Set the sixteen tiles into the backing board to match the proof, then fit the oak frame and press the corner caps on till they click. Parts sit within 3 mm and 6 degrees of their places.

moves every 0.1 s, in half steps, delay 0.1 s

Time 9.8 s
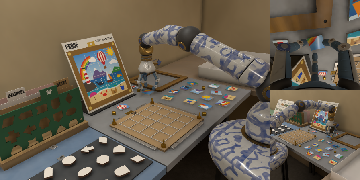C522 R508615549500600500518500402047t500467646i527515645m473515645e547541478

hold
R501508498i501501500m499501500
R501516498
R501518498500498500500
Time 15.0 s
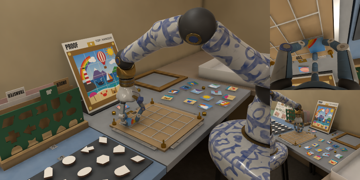C522 R485617466500600500400500496045t500470647i527515647m473515647e537521412

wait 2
Rt500506498i492495497m508495497
Rt500502499i496498499m503498499
Rt500497500i502501500m498501500
Rt500495500i503502500m496502500
Rt500495500i504502500
hold
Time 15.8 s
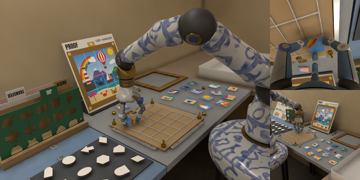C522 R485617466500600500400500495050t500467646i528516647m471516647e537521412

Rt500499500i501501500
hold
Rt500499500i501501500
R500498500
R500496500t500496500i503502500m497502500
R500492500t500497500
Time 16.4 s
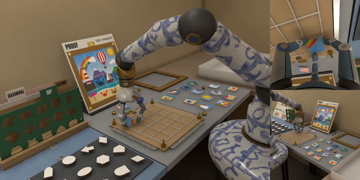C522 R485617466500600500400500495056t500464646i531518647m469518647e537521412

R509484504500504500500
R522470509500510500500e514484493
R553468519500524500500i501500500e525472493
R589476531500542500500e535462495
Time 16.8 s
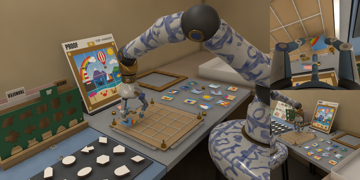C522 R489612467499600500400499501061t500461646i533520647m467519647e539519412

R615488542500560500500e536464497
R624494546499570497500e530470499
R624498546499576497500e525478503
R626500546501582498500e517484505
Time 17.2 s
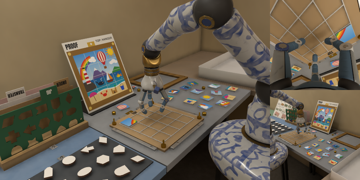C522 R513610476499600499411499545061t500461646i534519647m467519647e547511411

R626500546501584498500e510490508
R626500546499584497500e500496515
R626500546499582497500e495502524
R626500546501578498500e491504533
